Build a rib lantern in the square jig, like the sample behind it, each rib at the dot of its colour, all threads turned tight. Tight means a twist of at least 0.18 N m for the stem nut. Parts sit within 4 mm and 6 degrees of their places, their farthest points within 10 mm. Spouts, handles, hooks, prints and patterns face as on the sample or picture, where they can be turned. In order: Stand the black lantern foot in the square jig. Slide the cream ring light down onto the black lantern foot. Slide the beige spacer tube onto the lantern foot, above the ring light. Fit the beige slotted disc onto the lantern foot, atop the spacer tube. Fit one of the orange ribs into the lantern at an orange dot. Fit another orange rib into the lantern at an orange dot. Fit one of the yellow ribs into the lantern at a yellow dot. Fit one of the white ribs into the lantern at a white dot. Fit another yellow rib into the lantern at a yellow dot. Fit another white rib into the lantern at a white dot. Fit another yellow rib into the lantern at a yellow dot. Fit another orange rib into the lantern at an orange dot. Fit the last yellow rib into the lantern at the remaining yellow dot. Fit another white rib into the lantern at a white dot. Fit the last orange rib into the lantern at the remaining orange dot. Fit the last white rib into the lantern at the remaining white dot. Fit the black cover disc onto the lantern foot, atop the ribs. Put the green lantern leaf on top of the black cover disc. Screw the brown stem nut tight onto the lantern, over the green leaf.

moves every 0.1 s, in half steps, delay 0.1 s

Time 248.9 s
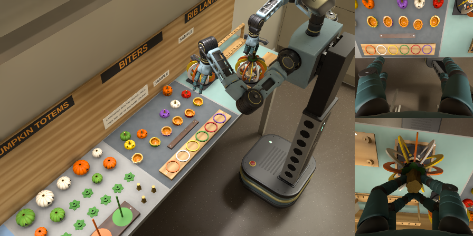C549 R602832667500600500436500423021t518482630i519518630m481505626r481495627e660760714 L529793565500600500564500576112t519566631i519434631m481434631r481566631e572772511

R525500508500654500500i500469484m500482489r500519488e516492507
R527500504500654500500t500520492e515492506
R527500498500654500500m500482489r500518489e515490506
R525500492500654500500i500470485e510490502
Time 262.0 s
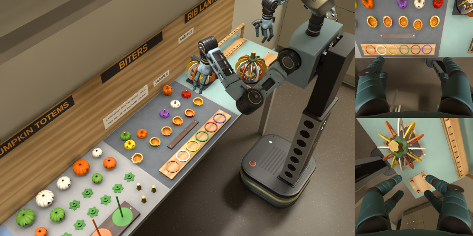C549 R621813685500600500464500593046t519469631i519531631m481530631r481469631e686752720 L529793565500600500564500576112t519566631i519434631m481434631r481566631e572772511

R585518629
R584518628
R583518624502498499500
R570516605
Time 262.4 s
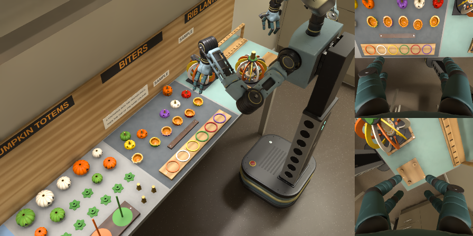C549 R635816706500600500464500593046t519469631i519531631m481530631r481469631e708760720 L529793565500600500564500576112t519566631i519434631m481434631r481566631e572772511

R555514581
R534508550
R518504524
hold
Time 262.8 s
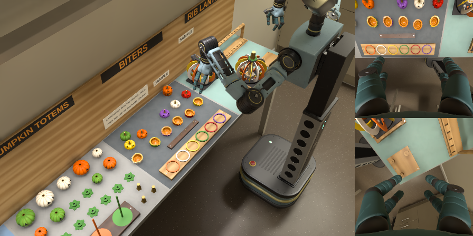C549 R644818719500600500463500593046t519469631i519531631m481530631r481469631e720765717 L529793565500600500564500576112t519566631i519434631m481434631r481566631e572771511

hold
hold
hold
hold
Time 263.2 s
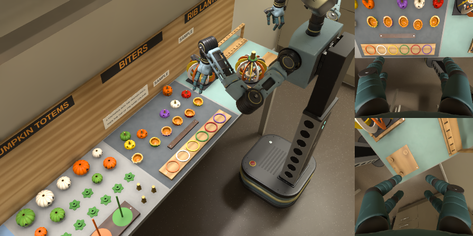C549 R644818720500600501463500593046t519469631i519531631m481530631r481469631e720765717 L529793565500600500564500576112t519566631i519434631m481434631r481566631e572771511

hold
hold
hold
hold
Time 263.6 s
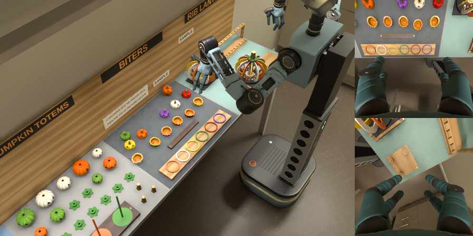C549 R644818720500600501463500593046t519469631i519531631m481530631r481469631e720765717 L529793565500600500564500576112t519566631i519434631m481434631r481566631e572771511

done
